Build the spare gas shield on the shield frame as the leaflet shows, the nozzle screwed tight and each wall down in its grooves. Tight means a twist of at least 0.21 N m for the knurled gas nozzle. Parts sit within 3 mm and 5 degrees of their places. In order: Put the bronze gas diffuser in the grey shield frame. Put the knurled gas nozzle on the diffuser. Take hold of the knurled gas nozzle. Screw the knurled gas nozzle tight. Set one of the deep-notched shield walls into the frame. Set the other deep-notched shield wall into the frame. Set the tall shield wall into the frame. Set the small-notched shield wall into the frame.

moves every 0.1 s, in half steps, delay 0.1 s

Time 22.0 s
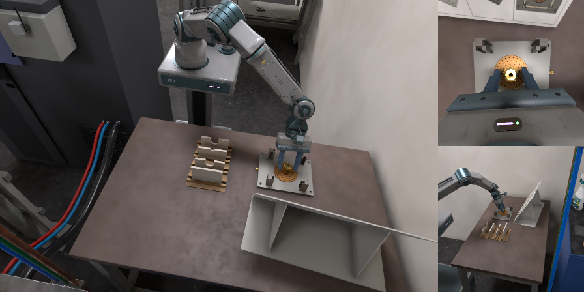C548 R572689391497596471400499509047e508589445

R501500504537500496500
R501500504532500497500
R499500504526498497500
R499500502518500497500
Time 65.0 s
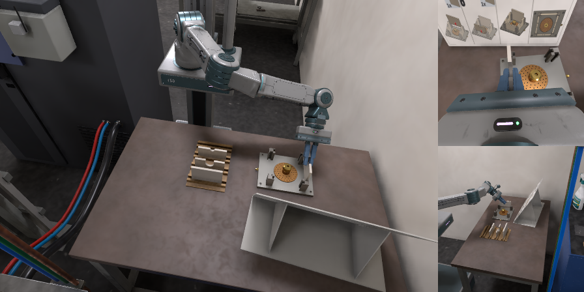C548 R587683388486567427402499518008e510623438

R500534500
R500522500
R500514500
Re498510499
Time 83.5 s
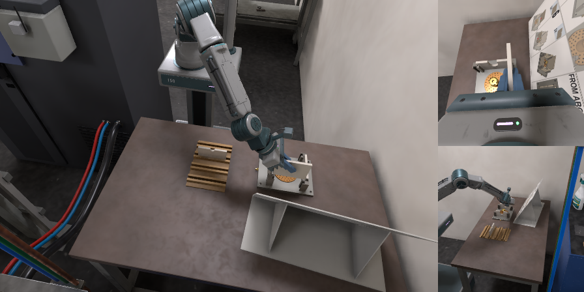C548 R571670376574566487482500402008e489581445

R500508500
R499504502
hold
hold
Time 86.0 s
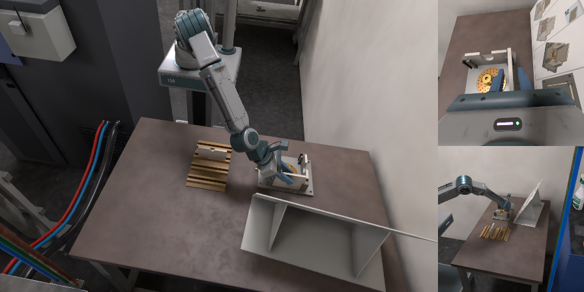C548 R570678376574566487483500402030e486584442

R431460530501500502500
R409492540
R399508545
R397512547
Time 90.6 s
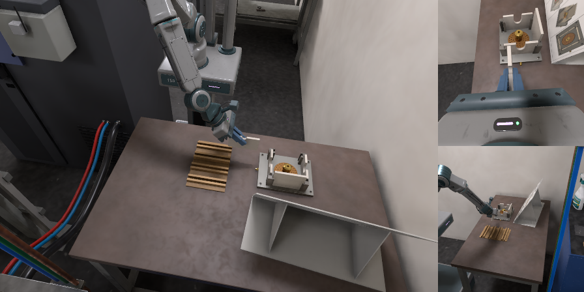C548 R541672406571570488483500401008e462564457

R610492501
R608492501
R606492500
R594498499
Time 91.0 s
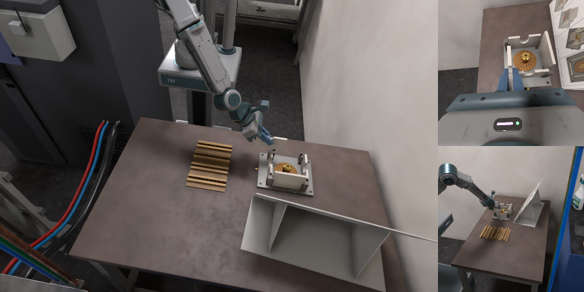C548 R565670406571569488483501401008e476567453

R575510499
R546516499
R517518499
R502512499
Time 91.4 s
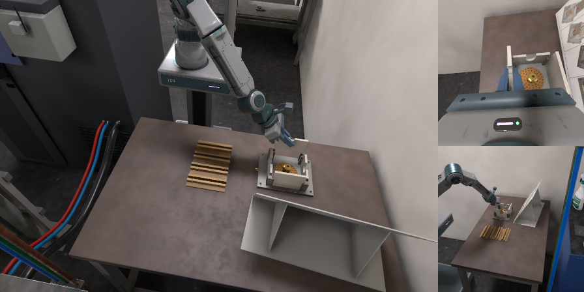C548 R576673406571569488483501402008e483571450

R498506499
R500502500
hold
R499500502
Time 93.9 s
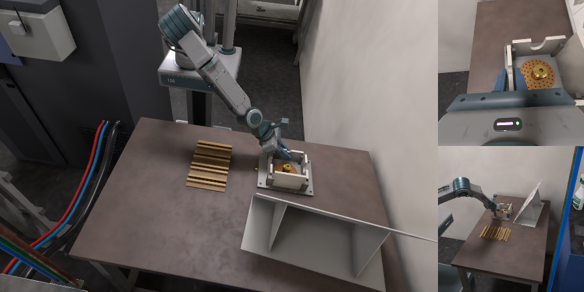C548 R576688406572569487483500402030e477587441

hold
R500496500
R500478500
R499458502
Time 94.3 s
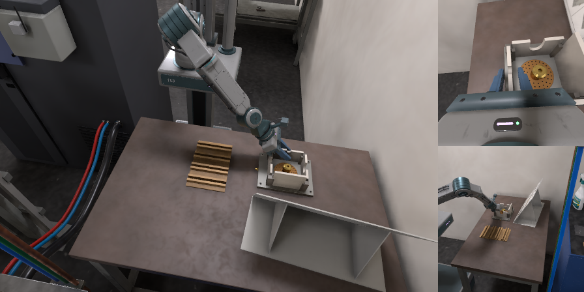C548 R576686406572568487483500402030e477585442

R499438504
R496422507500500500540
R483418522500500500540
R467424540500500500540
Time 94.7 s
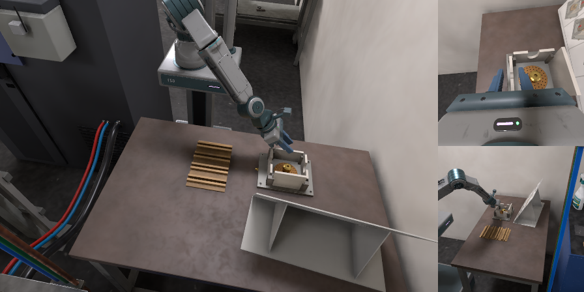C548 R574671408572568487482500402070e480569451

R458434552500500500540
R456444556
R466460546
R476472532
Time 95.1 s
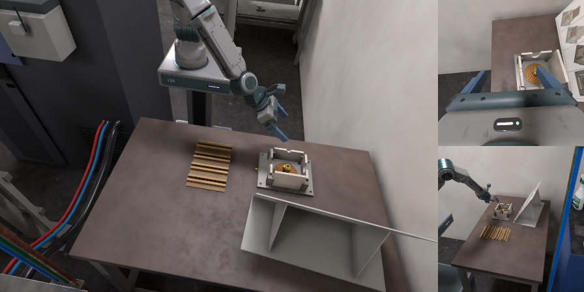C548 R565659419572568486482499402110e472557463

R486484519
R493492508
R497498503
hold
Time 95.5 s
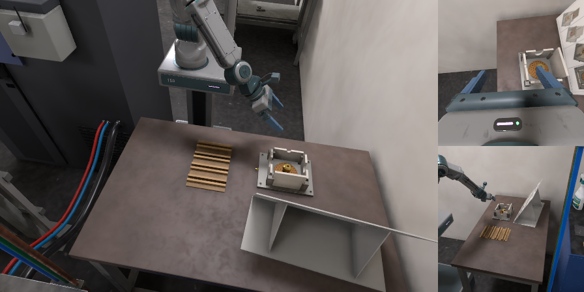C548 R564656422572568487482500402110e471554466

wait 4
R501500498
hold
hold
hold
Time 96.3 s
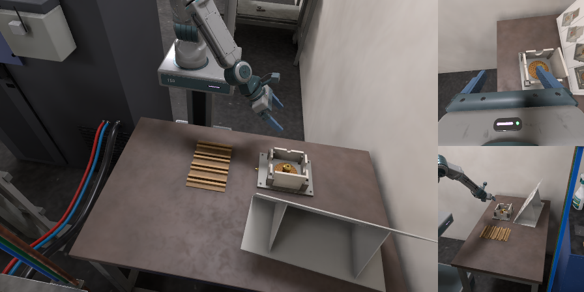C548 R564656422572568487482500402110e471554466

hold
hold
hold
hold
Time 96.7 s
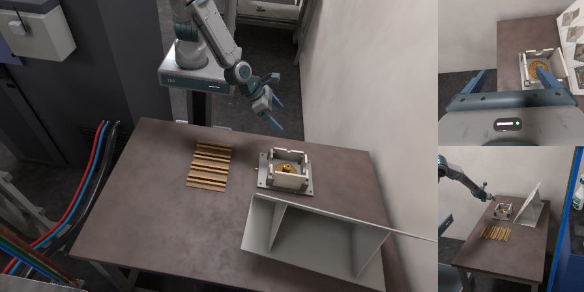C548 R564656422572568487482500402110e471554466

hold
hold
hold
hold
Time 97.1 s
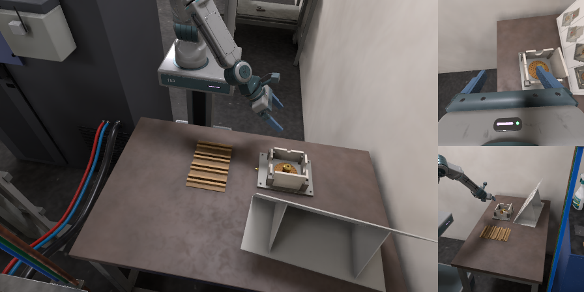C548 R564656422572568487482500402110e471554466

done
